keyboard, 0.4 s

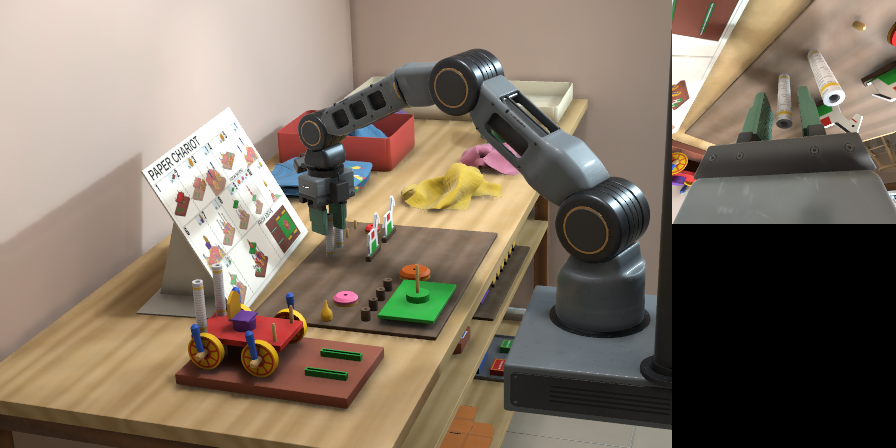R -51 741 1998, 0 100 0, 76 0 65, 33. Base. Camera 815, -2 35 94, 100 5 0

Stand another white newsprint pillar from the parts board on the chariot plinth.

> x21
